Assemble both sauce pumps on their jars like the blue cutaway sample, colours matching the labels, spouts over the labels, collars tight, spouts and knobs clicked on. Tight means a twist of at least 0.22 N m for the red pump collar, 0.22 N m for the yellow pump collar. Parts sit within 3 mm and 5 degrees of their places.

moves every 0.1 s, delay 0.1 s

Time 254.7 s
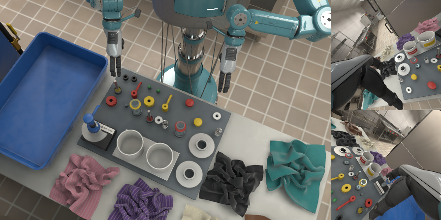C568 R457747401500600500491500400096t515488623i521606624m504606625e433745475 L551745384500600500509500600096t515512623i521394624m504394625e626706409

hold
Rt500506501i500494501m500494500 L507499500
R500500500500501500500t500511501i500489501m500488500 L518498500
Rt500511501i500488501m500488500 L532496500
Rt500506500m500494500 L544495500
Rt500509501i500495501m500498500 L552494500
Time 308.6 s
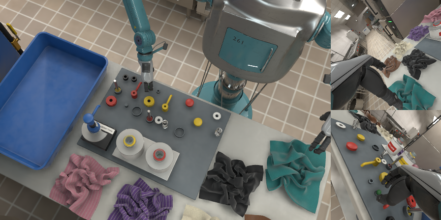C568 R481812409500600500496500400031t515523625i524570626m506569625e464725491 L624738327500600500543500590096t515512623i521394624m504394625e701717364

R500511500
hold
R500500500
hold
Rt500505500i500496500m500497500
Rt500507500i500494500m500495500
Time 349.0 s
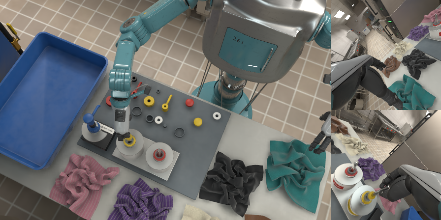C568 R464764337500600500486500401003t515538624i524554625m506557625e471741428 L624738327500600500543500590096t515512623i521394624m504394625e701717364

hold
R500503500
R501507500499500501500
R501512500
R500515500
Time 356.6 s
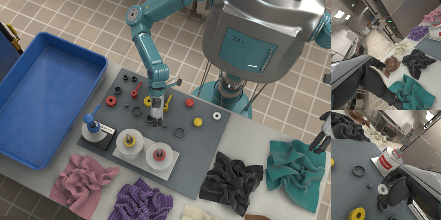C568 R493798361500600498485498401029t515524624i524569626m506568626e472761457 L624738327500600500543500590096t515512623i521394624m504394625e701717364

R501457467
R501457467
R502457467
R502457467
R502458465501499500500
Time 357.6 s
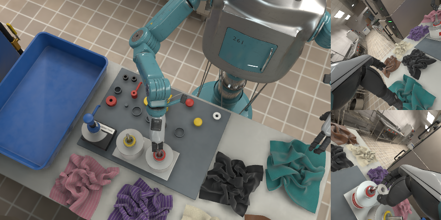C568 R494763326501600500486500401029t515524624i524569626m506568626e482743415 L624738327500600500543500590096t515512623i521394624m504394625e701717364

R500502486
R499506495
R499505500
hold
R500501500
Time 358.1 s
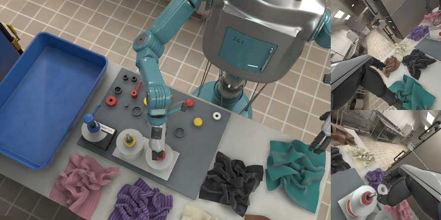C568 R494765322500600499486499401029t515524624i524569626m506568626e484743413 L624738327500600500543500590096t515512623i521394624m504394625e701717364

hold
R500502500
R499507500498500500500
R498513501496500499500
R498514501496500499500
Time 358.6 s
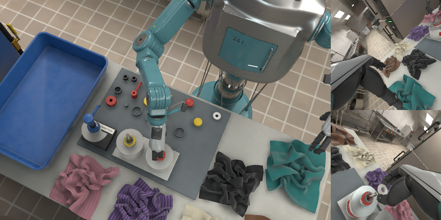C568 R494768322501600497486497401029t515524624i524569626m506568626e483745414 L624738327500600500543500590096t515512623i521394624m504394625e701717364

R499513500
R500516499
R500521500
R500527500
R500530501
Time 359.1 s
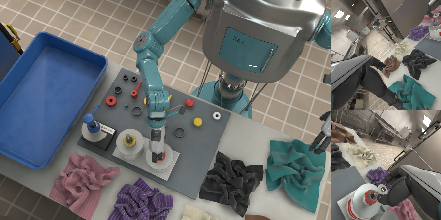C568 R493778322501600495486495401029t515524624i524569626m506568626e484751417 L624738327500600500543500590096t515512623i521394624m504394625e701717364

R501526501
R501519500
R500510499
R500504500
hold
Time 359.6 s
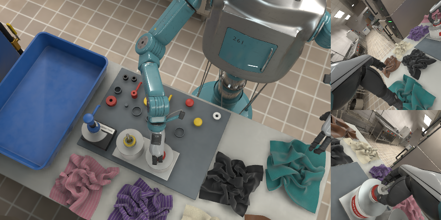C568 R494786322501600495486495401029t515524624i524569626m506568626e485754419 L624738327500600500543500590096t515512623i521394624m504394625e701717364

hold
Rt500502500
Rt500501500i500499500m500499500
Rt500499500i500501500m500501500
Rt500499500i500502500m500502500
Rt500498500i500503500m500503500
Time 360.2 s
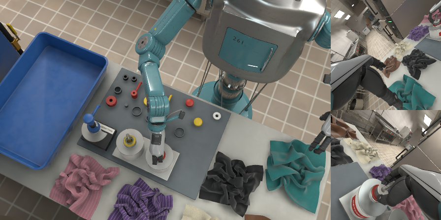C568 R494786322501600495486495401031t515523624i524569626m506569626e485754419 L624738327500600500543500590096t515512623i521394624m504394625e701717364

Rt500497500i500503500m500503500
Rt500494500i500507500m500507500
Rt500494500i500507500m500507500
hold
hold
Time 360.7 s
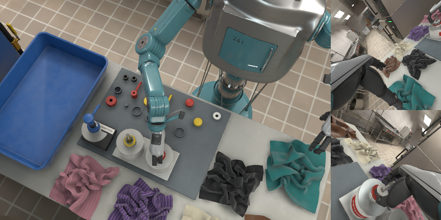C568 R494786322501600495486495401045t514517624i524577626m506577626e485754419 L624738327500600500543500590096t515512623i521394624m504394625e701717364

hold
hold
R500499500
R500490500i500499499
R501479500e495489497
R502466502
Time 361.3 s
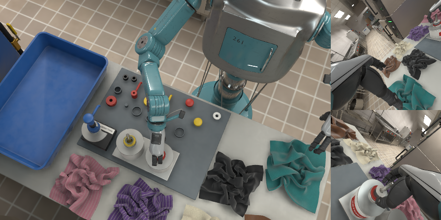C568 R494782322501600495486495401047t515516624i524577625m506578626e484752418 L624738327500600500543500590096t515512623i521394624m504394625e701717364

R505458504
R512461510501500500500
R521473517
R530492525
R536510529501500500500
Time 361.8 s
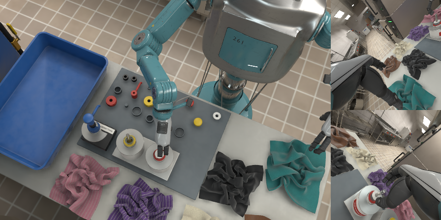C568 R502767329501600495486495401047t515516624i524577625m506578626e482749418 L624738327500600500543500590096t515512623i521394624m504394625e701717364

R538523530502500500500
R537529530
R536530529
R536530529
R537530529502499500500e508519511
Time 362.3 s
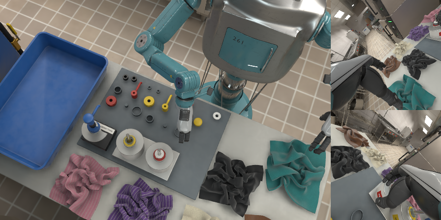C568 R522780345500600496486496401047t515516624i524577625m506578626e484760425 L624738327500600500543500590096t515512623i521394624m504394625e701717364

R537530529e509519510
R536530529e512520510
R536531529501500500500e514522510
R537530529e516521510
R537530529502500500500
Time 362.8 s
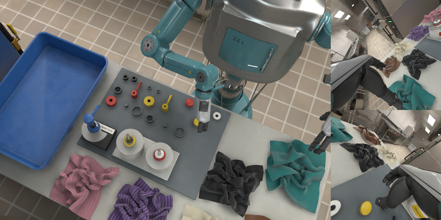C568 R541796360500600498486498401047t515516624i524577625m506578626e491771430 L624738327500600500543500590096t515512623i521394624m504394625e701717364

R535529529
R533528527
R527522522
R519515515
R509508507501500500500
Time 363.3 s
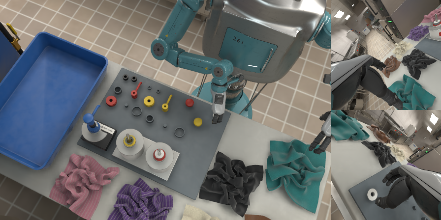C568 R556809372500600499486499401047t515516624i524577625m506578626e500780436 L624738327500600500543500590096t515512623i521394624m504394625e701717364

R503503502
hold
hold
R500509501498500500500
R501518501497500500500
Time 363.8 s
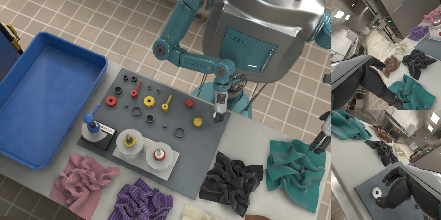C568 R557811373500600499486499401047t515516624i524577625m506578626e500781436 L624738327500600500543500590096t515512623i521394624m504394625e701717364

R501522501
R500519501e498501506
R500512500
hold
hold
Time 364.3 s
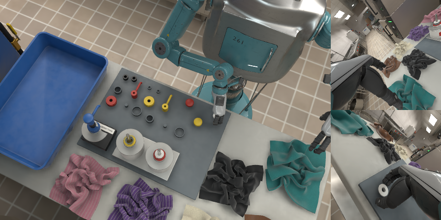C568 R558818373500600498486498401047t514515624i524577625m506578626e500781439 L624738327500600500543500590096t515512623i521394624m504394625e701717364

R499502500t501501501i500500501
Rt501503501i500498501m500496500
R499501500t501508500i500492500m500491499
R499501500499501501500t501509500i500491500m500491500
Rt501505499i500498499m500499499
R500501500t501506499i500500499m500501500
Rt501506499i499500500m500500499
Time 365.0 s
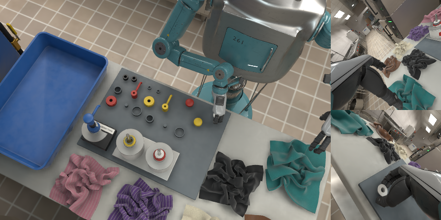C568 R557818373500600498486498401037t515519625i524571625m506571625e500782439 L624738327500600500543500590096t515512623i521394624m504394625e701717364

R500500499500500500500i500499500m500498500
hold
hold
R500500500
hold
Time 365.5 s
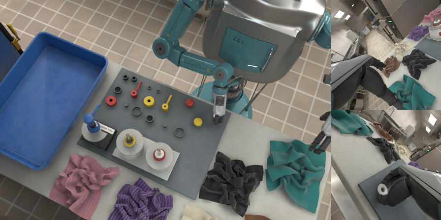C568 R557818373500600498486498401032t515524624i524570625m506570625e500782439 L624738327500600500543500590096t515512623i521394624m504394625e701717364

R499499500
R498490499
R494480498
R484473493
R471470488
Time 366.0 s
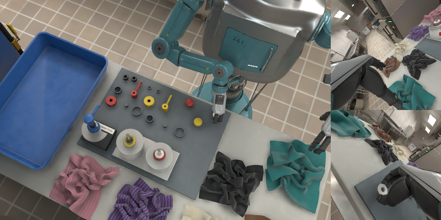C568 R554811372500600497486497401031t515524624i524570625m506570625e498780438 L624738327500600500543500590096t515512623i521394624m504394625e701717364

R460470484
R455473482e470477498
R453474481501500500500e470475500
R453474481e473475501
R453475481e475476503
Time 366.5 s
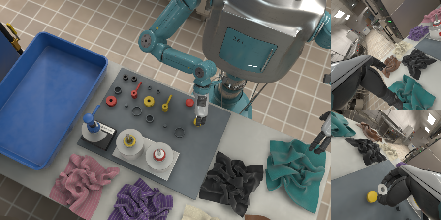C568 R529795362500600498486498401031t515524624i524570625m506570625e484768437 L624738327500600500543500590096t515512623i521394624m504394625e701717364

R453475481
R452474481
R452474481
R453475482
R453475482
